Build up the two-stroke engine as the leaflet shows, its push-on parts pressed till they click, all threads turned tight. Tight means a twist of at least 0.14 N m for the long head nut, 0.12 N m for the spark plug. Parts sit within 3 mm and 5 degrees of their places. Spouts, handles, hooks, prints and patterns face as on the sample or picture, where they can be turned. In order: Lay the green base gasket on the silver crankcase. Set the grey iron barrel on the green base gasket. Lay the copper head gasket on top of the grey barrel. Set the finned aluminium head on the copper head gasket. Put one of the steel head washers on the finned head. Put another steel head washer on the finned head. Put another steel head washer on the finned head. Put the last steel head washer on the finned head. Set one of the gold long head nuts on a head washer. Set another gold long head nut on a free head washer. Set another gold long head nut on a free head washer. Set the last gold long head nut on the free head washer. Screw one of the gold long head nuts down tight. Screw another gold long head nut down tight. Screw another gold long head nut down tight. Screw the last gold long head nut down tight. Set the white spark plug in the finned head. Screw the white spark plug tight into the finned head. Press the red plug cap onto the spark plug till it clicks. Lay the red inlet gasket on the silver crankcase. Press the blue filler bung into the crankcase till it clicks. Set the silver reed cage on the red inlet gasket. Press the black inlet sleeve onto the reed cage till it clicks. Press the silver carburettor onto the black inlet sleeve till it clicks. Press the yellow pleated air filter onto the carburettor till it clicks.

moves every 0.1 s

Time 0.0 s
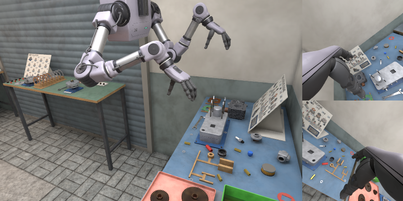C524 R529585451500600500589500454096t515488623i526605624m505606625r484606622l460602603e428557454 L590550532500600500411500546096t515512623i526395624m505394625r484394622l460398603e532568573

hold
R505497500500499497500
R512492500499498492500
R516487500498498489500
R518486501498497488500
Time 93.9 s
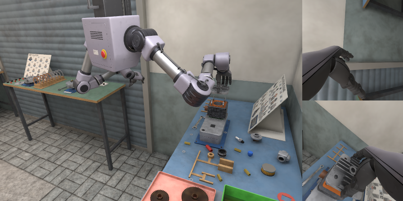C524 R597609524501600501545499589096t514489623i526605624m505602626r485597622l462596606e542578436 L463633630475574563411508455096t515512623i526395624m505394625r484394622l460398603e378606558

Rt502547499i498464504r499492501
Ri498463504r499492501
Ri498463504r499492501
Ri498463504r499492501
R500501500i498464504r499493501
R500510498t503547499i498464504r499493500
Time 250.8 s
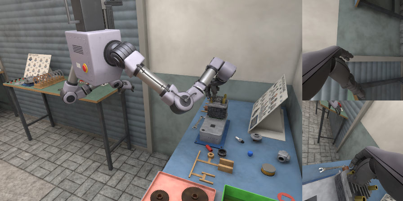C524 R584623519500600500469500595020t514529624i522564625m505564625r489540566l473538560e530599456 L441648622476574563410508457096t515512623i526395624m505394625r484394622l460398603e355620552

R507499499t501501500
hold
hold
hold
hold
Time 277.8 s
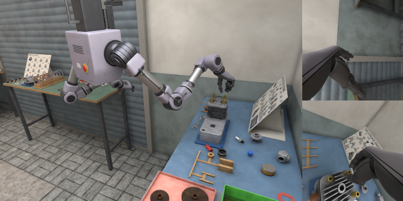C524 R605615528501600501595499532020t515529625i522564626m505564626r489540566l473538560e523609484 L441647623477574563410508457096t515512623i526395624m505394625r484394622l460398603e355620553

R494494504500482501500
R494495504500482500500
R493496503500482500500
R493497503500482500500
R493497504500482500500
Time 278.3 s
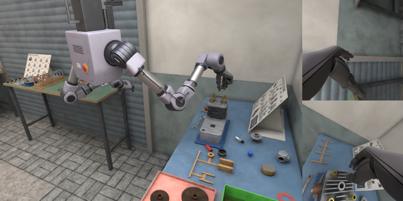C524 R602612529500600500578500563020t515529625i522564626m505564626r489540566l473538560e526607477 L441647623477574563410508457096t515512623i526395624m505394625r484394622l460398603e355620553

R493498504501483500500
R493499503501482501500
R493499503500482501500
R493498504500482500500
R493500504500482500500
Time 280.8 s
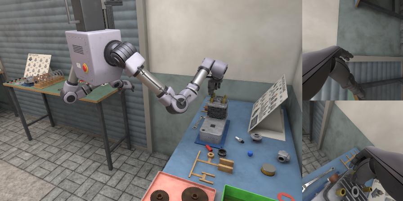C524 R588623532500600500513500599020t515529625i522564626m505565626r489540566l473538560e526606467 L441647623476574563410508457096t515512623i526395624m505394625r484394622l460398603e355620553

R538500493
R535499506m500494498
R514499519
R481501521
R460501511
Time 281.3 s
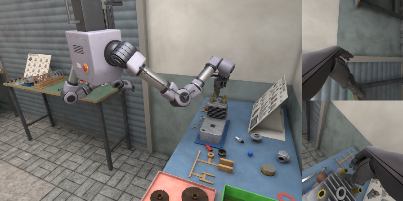C524 R596622537500600500513500599020t514529625i522564626m505564625r489540566l473538560e530603477 L442647623477574563410508457096t515512623i526395624m505394625r484394622l460398603e355620552

R467501491
R485501480t507507499
R519500481t502503499
R541499490t500501500
R534498506499500500500
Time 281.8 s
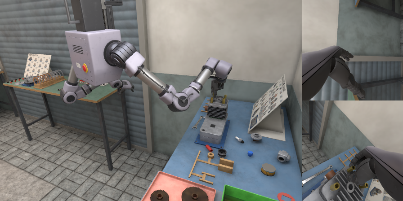C524 R595623532500600501512499599022t516530624i522568626m505566626r489540566l473538560e529603470 L441647623476574563410508457096t515512623i526395624m505394625r484394622l460398603e355620553

R514499519
R481501521
R461501510
R468501491
R485501480t508506499
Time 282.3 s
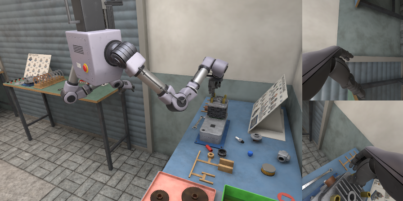C524 R588623536500600500512500599021t513528625i522564626m505564625r489540566l473538560e526607472 L442647623476574563410508457096t515512623i526395624m505394625r484394622l460398603e355620553

R518500481t502502499
R541499490
R536499506t499500500
R514498519
R481500520
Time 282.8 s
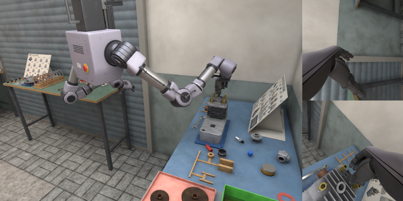C524 R600622534499600500512500599020t515530624i522565626m505564625r489540566l473538560e531601477 L442647623477574563410509457096t515512623i526395624m505394625r484394622l460398603e355620552

R461501510
R468501491
R486502480t508506500
R518500481t502502500
R540499491
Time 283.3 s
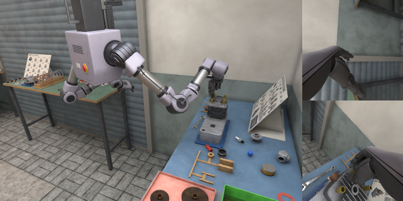C524 R590623532500600500512500599022t516530624i522564626m505570627r489540566l473538560e527605468 L441647623476574563410508457096t515512623i526395624m505394625r484394622l460398603e355620553

R535499506
R514499519
R481500520
R461501511
R468501491
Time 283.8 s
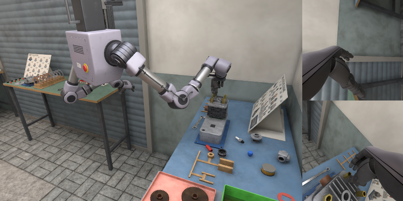C524 R592622537501600499512501599025t509524625i522564626m505564625r489540566l473538560e527605476 L442647623477574563410508457096t515512623i526395624m505394625r484394622l460398603e355620553

R485501480t507506499
R518500480t502502500
R541499490
R536499506t499500500
R514498519
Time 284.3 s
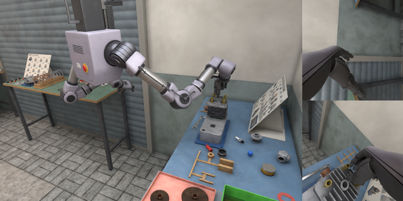C524 R599623532500600500512500599020t516530625i522565626m505564625r489540566l473538560e531601474 L442647623477574563410508457096t515512623i526395624m505394625r484394622l460398603e355620553

R481500520
R462501511
R478502496t501500500
R501502489t508506500
R511499490
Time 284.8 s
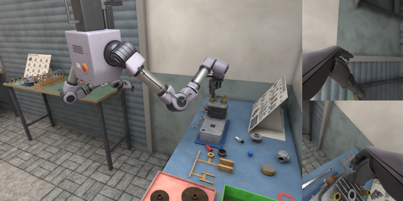C524 R591623535500600500512500599020t515529624i522564626m505564625r489540566l473538560e527605473 L441647623476574563410508457096t515512623i526395624m505394625r484394622l460398603e355620553

Rt500501500
hold
hold
hold
R501500500
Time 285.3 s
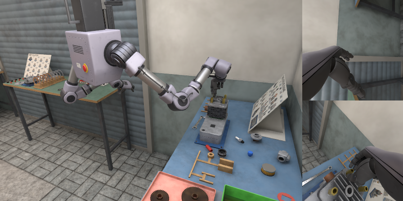C524 R593622534500600500512500599019t515530624i522564626m505564625r489540566l473538560e528604472 L441647623477574563410508457096t515512623i526395624m505394625r484394622l460398603e355620553

R496500501
R489500503
R486501500
R489501492
R506500488
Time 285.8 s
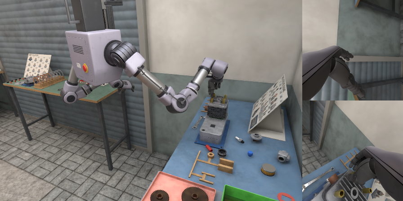C524 R588623533500600500512500599019t515530624i522564626m505564625r489540566l473538560e526606468 L441647623476574563410508457096t515512623i526395624m505394625r484394622l460398603e355620553

R531499490
R539499500
R526499514500501499500m500495499
R497500521m500499500
R467501517
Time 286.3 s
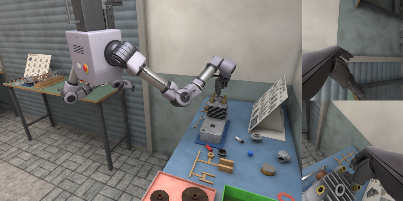C524 R598622536500600500512500599019t515530624i522564626m505563625r489540566l473538560e530602478 L442647623477574563410509457096t515512623i526395624m505394625r484394622l460398603e355620552

R462501501
R474501484t507502500
R502501479t505504499
R533500484t501501500
R540499499
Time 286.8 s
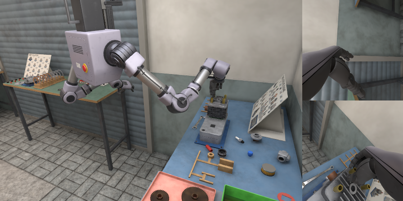C524 R593623532500600501512499599022t516530624i522566626m505568627r489540566l473538560e528604469 L441647623476574563410508457096t515512623i526395624m505394625r484394622l460398603e355620553

R527498514
R497499521
R467501517
R462502501
R474502484
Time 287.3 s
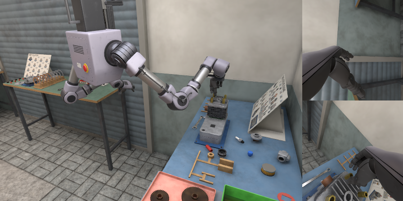C524 R591622537501600500513500599024t510525625i522564626m505564625r489540566l473538560e526606474 L442647623477574563410508457096t515512623i526395624m505394625r484394622l460398603e355620553

R501501479t506505499
R533499484t501502500
R540498498
R525499514
R496500521
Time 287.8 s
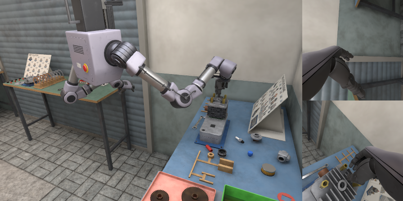C524 R600622534500600500512500599019t515530625i522564626m505564625r489540566l473538560e531601475 L442647623477574563410509457096t515512623i526395624m505394625r484394622l460398603e355620553

R468501517
R469501503
R490502491t507501500
R506501489t508506499
Rt502502499
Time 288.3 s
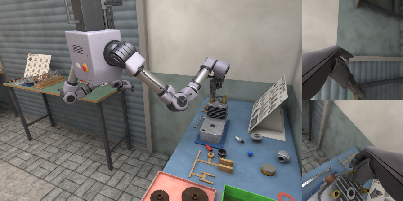C524 R592623534500600500512500599019t515530625i522564626m505564625r489540566l473538560e528605472 L441647623476574563410508457096t515512623i526395624m505394625r484394622l460398603e355620553

hold
Rt499499500
R500500500
R501501500
R500504500
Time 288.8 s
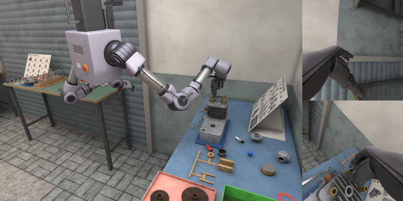C524 R593623534500600500513500599019t515530624i522564626m505564625r489540566l473538560e528604472 L442647623477574563410508457096t515512623i526395624m505394625r484394622l460398603e355620553

R499505500
hold
hold
hold
Rt500503500i500496500m500496500
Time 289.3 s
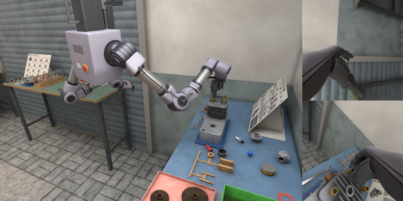C524 R593624534500600500513500599019t515530624i522564626m505564625r489540566l473538560e528605472 L442647623477574563410508457096t515512623i526395624m505394625r484394622l460398603e355620553

Rt500505500i499494500m500495500
Ri499494500m500495500
Rt500505500i499494500m500495500
Rt500502500m500495500
Rt500499500i500499499m500495500
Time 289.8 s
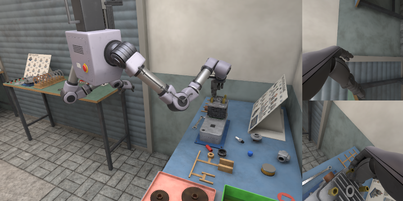C524 R593624534500600500513500599009t515534625i521558626m505557626r489540566l473538560e528605472 L441647623477574563410508457096t515512623i526395624m505394625r484394622l460398603e355620553

Rt501510497i499492497m500496498
Rt503531487i499483493m500487492r500501498l500500498
Rt505540479i498478490m500483489r500500497
Rt505538480r500500497l500500497
Ri498478490r500500497
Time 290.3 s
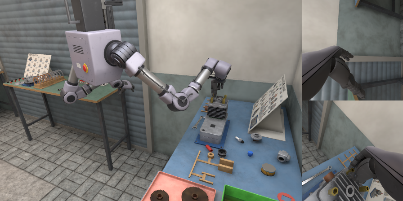C524 R593624534500600500513500599003t511537623i521557626m505555625r489540563l473538558e528605472 L442647623477574563410508457096t515512623i526395624m505394625r484394622l460398603e355620553

Rt510537479i498476489m500482489r500500497l500500498
Rt510535482i498478490m500483491l500500498
Rt512539478i498475488m500481489r500501497l500500498
Rt513543473i498472486m500479487l500500498
R499500499500503500500t514547468i498470484m500477485r500501497l500501498
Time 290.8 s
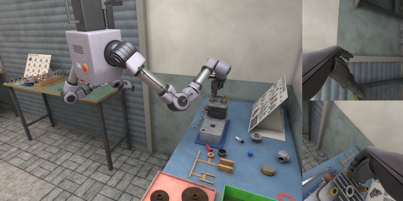C524 R593624534500600500513500599003t511538623i521556626m505554625r488541559l473538554e528605472 L442647623477574563410508457096t515512623i526395624m505394625r484394622l460398603e355620553

R499500499500508500500r500501498l500501498
R499500500499511500500t514546468r500501498l500501498
R499500500499512500500r500501499l500501498
R499500500500513501500
R499500499500514501500
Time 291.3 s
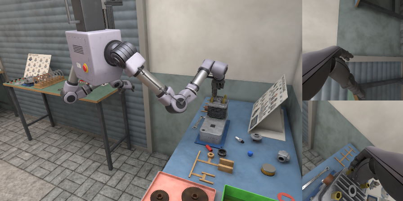C524 R593624534500600501531499595001t509538623i521555626m505554625r488542556l472539551e525607471 L442647623477574563410508457096t515512623i526395624m505394625r484394622l460398603e355620553

R499500499499513500500t517546468m500477484l500501499
R499500499499513500500
R499500499499513500500
R499500499499514500500t520546468
R499500499499513500500
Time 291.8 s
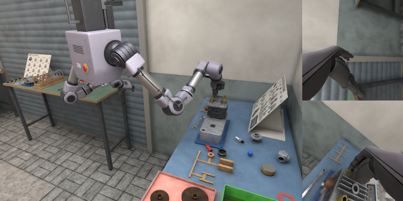C524 R593624534500600501553499585000t509540622i521557626m505547621r488542556l472540550e521611472 L442647623477574563410508457096t515512623i526395624m505394625r484394622l460398603e355620553

R498500501500513500500i498468481m500488492
R499500501500514500500t518543470i498468482m500487491
R499500501499513500500t519544469i498467482m500487490
R499500502499511500500
R499500502500508500500
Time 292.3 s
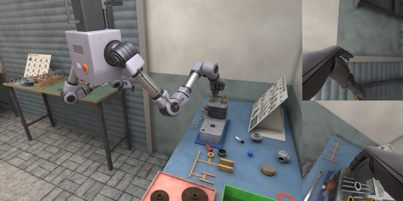C524 R593624534500600500570500571000t510540622i521557626m505545621r488542556l472540550e517614476 L442647623477574563410508457096t515512623i526395624m505394625r484394622l460398603e355620553

R498500501500506500500
R499500502499505500500
R500500501500499500500
hold
hold
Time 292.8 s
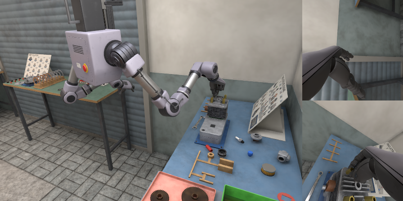C524 R593624534500600501572499569000t510540622i521558626m505545621r488542556l472540550e517614476 L442647623477574563410508457096t515512623i526395624m505394625r484394622l460398603e355620553

hold
hold
R499500501500507500500t520544469i498466481
R499500501500513500500
R500500502499516500500
R500500502499515500500
